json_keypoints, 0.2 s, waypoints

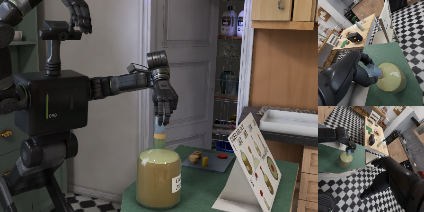R 364 -67 601, 0 0 -100, 100 0 0, 96, tips 15 -12 123, 21 106 124, 4 106 125, -13 107 122, -28 104 102. L 627 87 301, 0 0 -100, -89 45 1, 35, tips 16 -19 125, 23 -70 126, 5 -69 125, -10 -43 56, -22 -42 51. Base. Camera 1549 -791 627, -71 67 -21, 68 73 2
{"right": {"points": [363.5, -66.9, 720.7, 305.6, -66.9, 600.7, 421.6, -66.7, 600.7], "thumb": [14.9, -12.0, 123.1], "index": [21.1, 105.6, 124.2], "middle": [3.9, 106.3, 125.3], "ring": [-12.5, 106.7, 121.6], "little": [-28.2, 104.3, 102.2]}, "left": {"points": [627.9, 86.1, 421.3, 602.7, 98.9, 301.5, 652.2, 74.2, 301.2], "thumb": [16.0, -19.2, 124.7], "index": [23.2, -70.0, 125.7], "middle": [4.8, -69.0, 125.4], "ring": [-9.8, -42.8, 56.2], "little": [-21.6, -41.7, 51.1]}, "base": [0.0, 0.0, 0.000]}

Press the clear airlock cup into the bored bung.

{"right": {"points": [364.3, -66.4, 720.1, 306.3, -66.5, 600.1, 422.3, -66.3, 600.1]}, "left": {"points": [628.3, 86.3, 421.5, 601.6, 99.8, 301.7, 653.5, 74.0, 301.3], "thumb": [16.0, -17.7, 124.7], "index": [22.7, -71.2, 125.7], "middle": [4.8, -71.0, 125.4], "ring": [-10.0, -42.3, 55.8], "little": [-21.3, -41.7, 51.1]}, "base": [0.1, -0.1, 0.000]}
